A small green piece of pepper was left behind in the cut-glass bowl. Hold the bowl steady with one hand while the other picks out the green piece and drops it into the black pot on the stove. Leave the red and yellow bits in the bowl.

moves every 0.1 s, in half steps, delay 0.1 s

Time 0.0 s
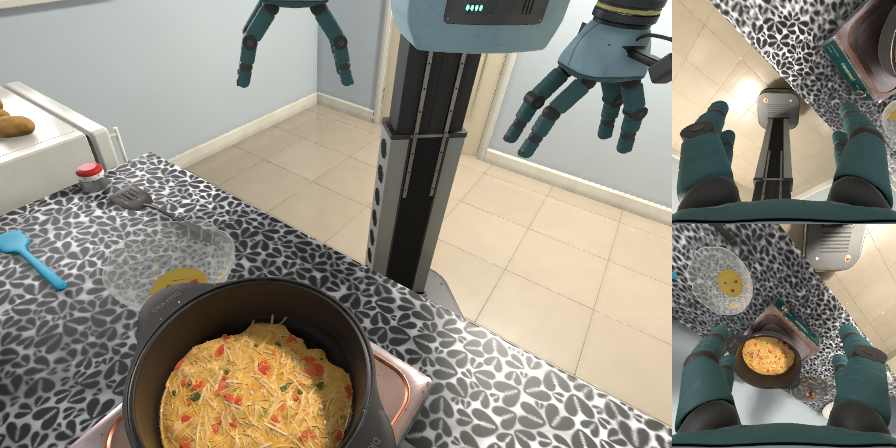C539 R489546384500600500599500515112t519434631i519566631m481566631r481434631e450505448 L576556366500600500401500485111t519566631i519434631m481434631r481566631e639501410

R502498503 L502498503
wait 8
R500500503t500501500i500499500m500499500r500501500 L501500504t500499500i500501500m500501500r500499500
R488506504500498500500t500512500i500488500m500488500r500512500 L486508512499500508500t500488500i500512500m500512500r500488500
R475514506500496500500 L470516524499502516500t500488500i500512500m500512500r500488500
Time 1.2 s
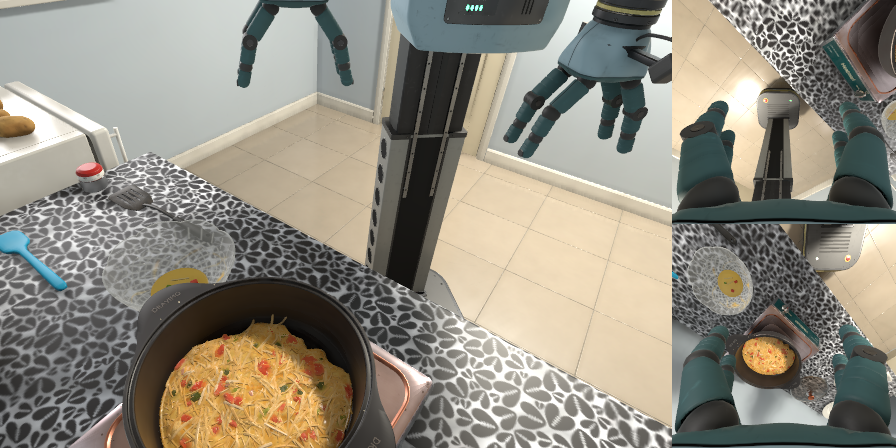C539 R489546384500600500599500515112t519435631i519565631m481565631r481435631e450505449 L576557366500600500401500485111t519565631i519435631m481435631r481565631e639501410

R456522507500494500500t500511499i500489499m500489499r500511499 L449526536498504528500t500489500i500511500m500511500r500489500
R444530508498492501500t500511499i500490499m500490499r500510499 L433532544498506536500t500489500i500511500m500511500r500489500
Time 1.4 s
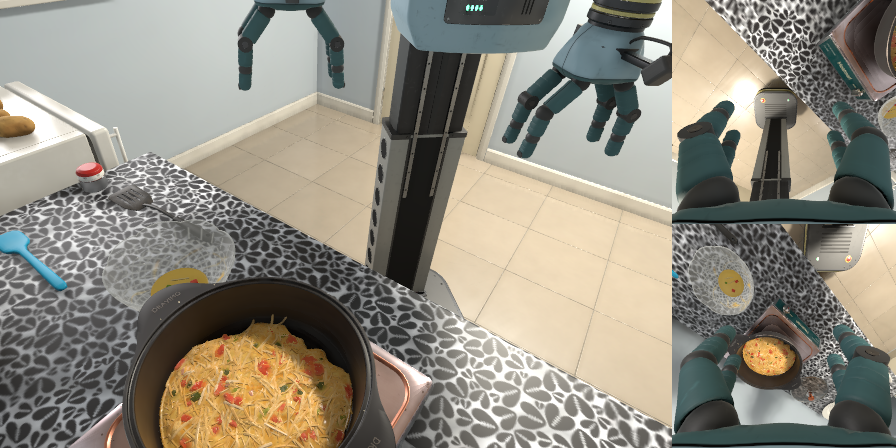C539 R487548384500600501599499517094t519445631i519556632m481556632r481444632e450502452 L573558368495600500401495485094t519555631i519444631m481444631r481556631e641503410

R431536507498490501500t500512496i500489498m500489498r500511498 L424540551497506541500t500489500i500511500m500511500r500489500
R424540507498488501500t500513489i500488492m500488492r500512492 L418542553497506544500t500489500i500511500m500511500r500489500
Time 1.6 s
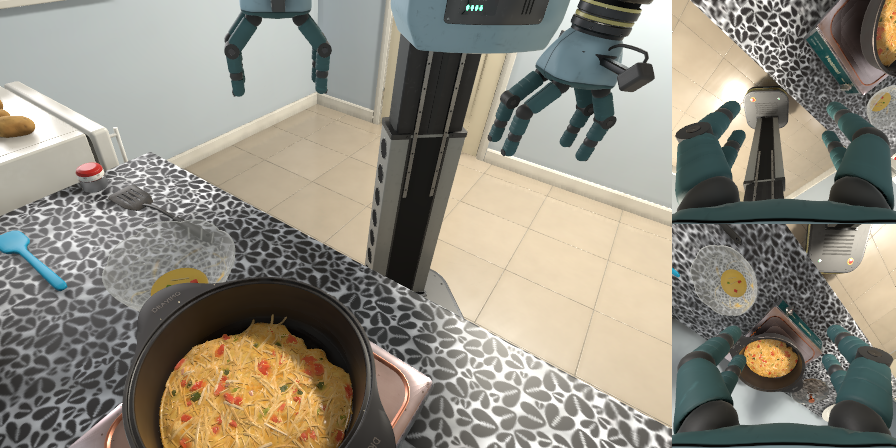C539 R481550385501600500598499519082t519452631i519550631m481550631r481450631e451499456 L566561371484599499402484487083t519549631i519450631m481450631r481550631e643506409

R420542508498488501500t500517483i500485486m500485486r500515486 L416544554498506546500t500490500i500511500m500511500r500489500
R417544507500488503500t500514485i500484483m500484483r500516483 L416542554498506546500t500497500i500505500m500505500r500495500
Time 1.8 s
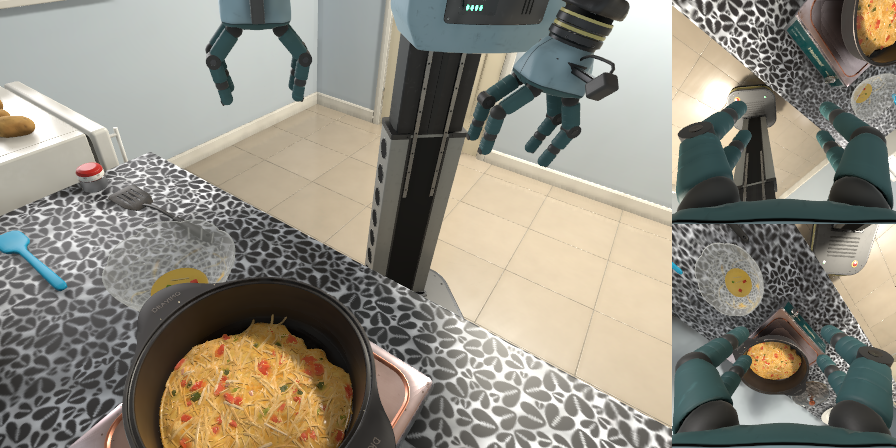C539 R474554385501600500597499523064t519461624i519542627m481542627r481458627e451497459 L559565376472596498405472489069t519542631i519456631m481456631r481544631e644510409

R417544507500488503500t500510489i500487486m500487486r500513486 L416544554498506546500t500485498i500523497m500523497r500477497
R420544508501488502500t500508494i500491490m500491490r500509490 L414544555498506546500t500496499i500505499m500505499r500495499
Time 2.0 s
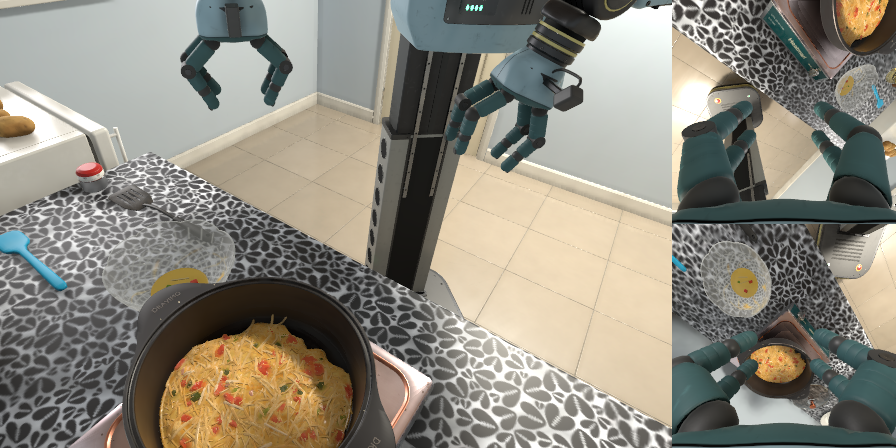C539 R467558385501600500596499526044t519471613i519532617m481532617r481468617e451496461 L551569380459591498409459491062t519539631i519461631m481461631r481539631e645514408

R418544509501488502500t500509497i500492494m500492494r500508494 L413544557498506546500t500484497i500524495m500524495r500476495
R418544509498488501500t500510499i500491497m500491497r500509497 L413544557496506547500t500506501i500493501m500493501r500507501
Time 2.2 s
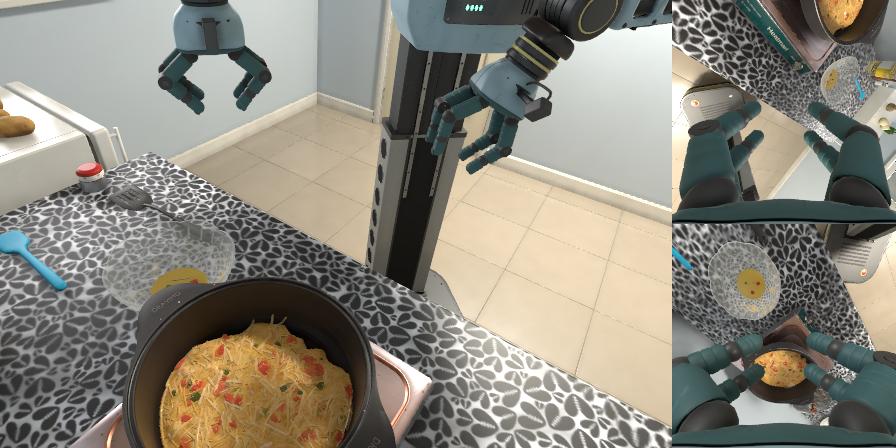C539 R460562386501600500595499530034t519476610i519526611m481526611r481474611e452496461 L543573385447585499415448493045t519532630i519470630m481470630r481530630e645520408

R419544506498488501500t500505500i500490499m500490499r500510499 L413546557496504547500t500507501i500491501m500491501r500509501
R419544506498488501500t500504500i500495500m500495500r500505500 L415546557496506547500
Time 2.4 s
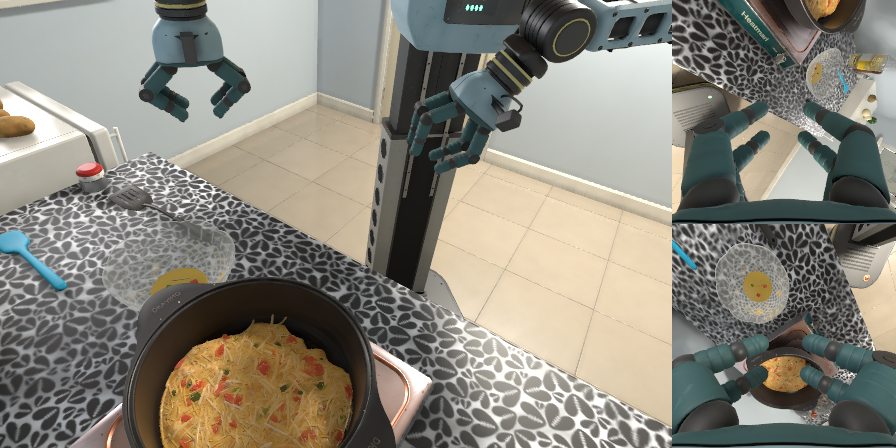C539 R452566386501600500594499533023t519482609i519521609m481521609r481479609e451496462 L535577389437577499423437495041t519531631i519473630m481473630r481527630e643526408

R421544506500488503500i500495500m500495500r500505500 L415546557498506546500
R421544506500488503500t500505498i500495497m500495497r500505497 L414546555498506546500
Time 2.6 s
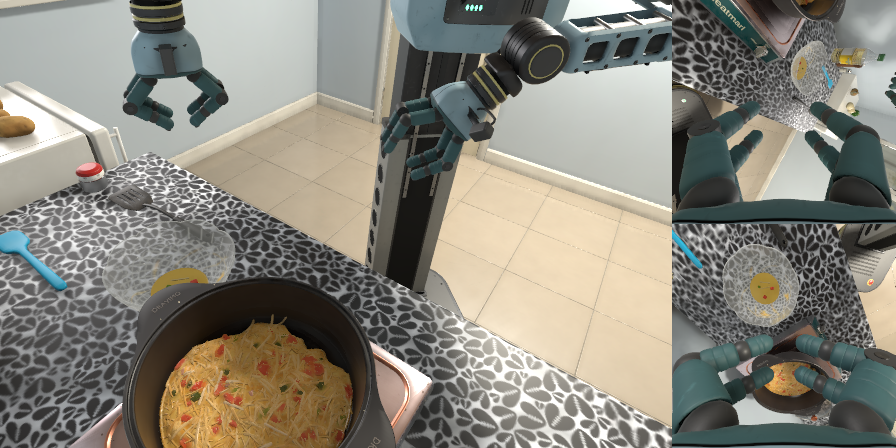C539 R445570387501600500593499537017t519484609i519517609m481517609r481483609e451497461 L527580394427568500432427497055t519536631i519465631m481465631r481535631e641532409

R430538505500490503500t500501500i500499500m500499500r500501500 L418544553497504544500
R440532505500490503500i500499500m500499500r500501500 L424540549497504541500
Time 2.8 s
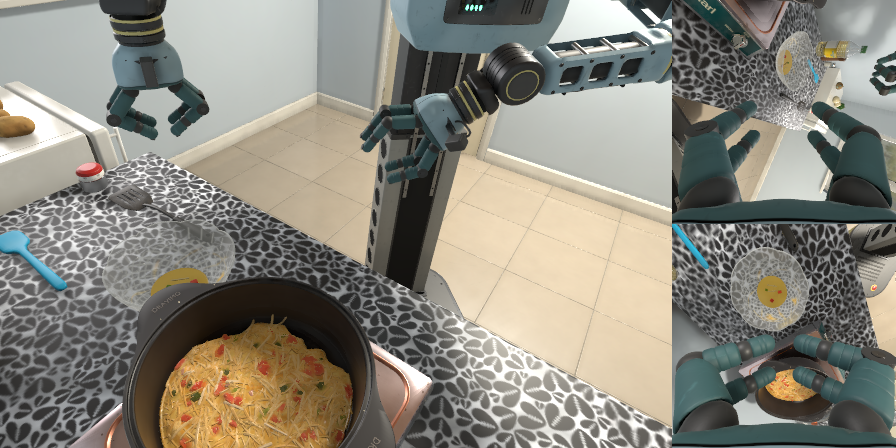C539 R438574387501600500592499540012t519486608i519515608m481515608r481485608e450499460 L519584398418558501442418498057t519537631i519464631m481464631r481536631e638540411

R456524504i500500501m500500501 L440532540496504532500e461556520
R469516505498494501500 L457524530497502524500e467538516
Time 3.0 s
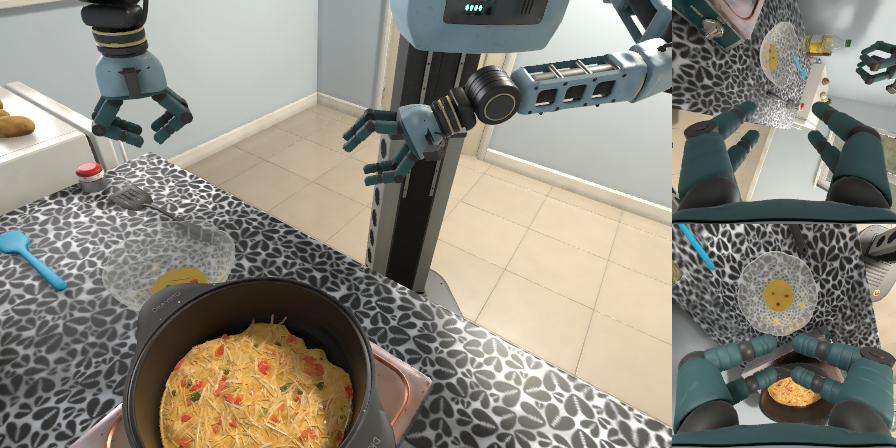C539 R432577387500600500590500543013t519486609i519515609m481515609r481485609e450500459 L512588402412548502452412500057t519537631i519464631m481464631r481537631e634546413

R485508503 L478514518
hold
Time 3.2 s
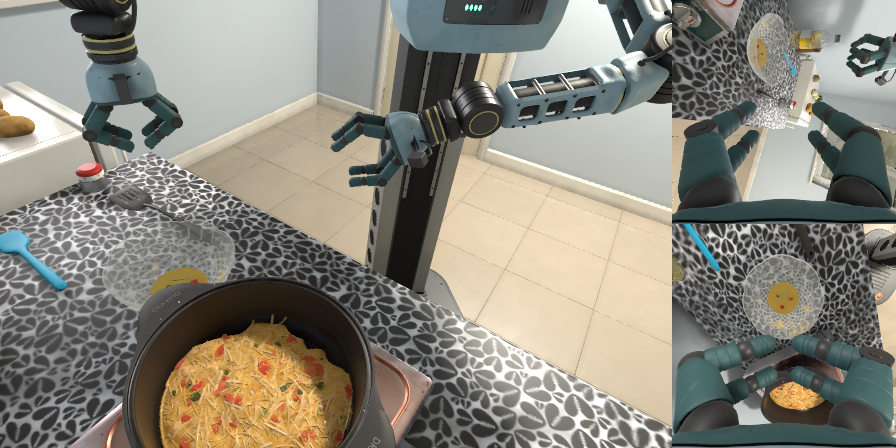C539 R430579387500600500590500544013t519485609i519515609m481515609r481485609e450501458 L508589405409542502458409501057t519537631i519463631m481463631r481537631e632548414

hold
hold
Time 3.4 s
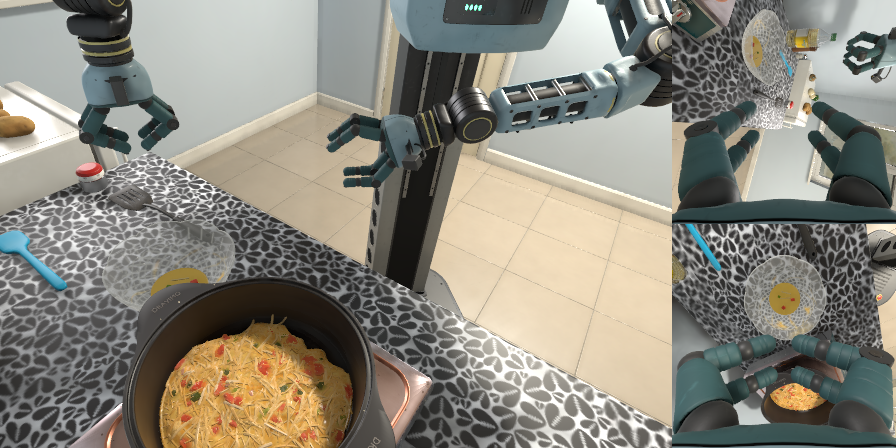C539 R429579387500600499590500545013t519485609i519515609m481515609r481485609e450501458 L508590405409541502459409501057t519537631i519463631m481463631r481537631e632548414

hold
hold
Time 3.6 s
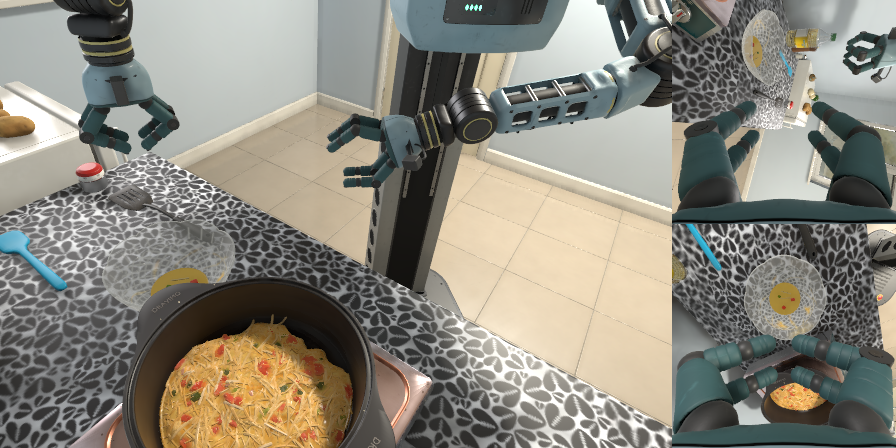C539 R429579387500600499590500544013t519485609i519515609m481515609r481486609e450501458 L508590405409541502459409501057t519537631i519463631m481463631r481537631e632548414

R502498503 L501498504
R503496505 L502496506
hold
